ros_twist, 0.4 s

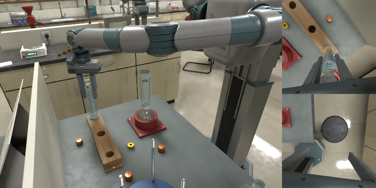R 420 -312 1136, 0 0 -100, 0 -100 0, 128. L 758 -14 961, 0 0 -100, 93 -36 0, 39. Base. Camera 727 760 1381, -23 -84 -50, -96 28 -3

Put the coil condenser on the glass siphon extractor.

right_twist: {linear: {x: 0.000, y: 0.000, z: 0.000}, angular: {x: 0.00, y: 0.00, z: 0.00}}
right_gripper: {position: 0.128}
left_twist: {linear: {x: -0.014, y: 0.005, z: 0.211}, angular: {x: 0.00, y: 0.00, z: 0.00}}
left_gripper: {position: 0.026}
cmd_vel: {linear: {x: 0.000, y: 0.000}, angular: {z: 0.000}}
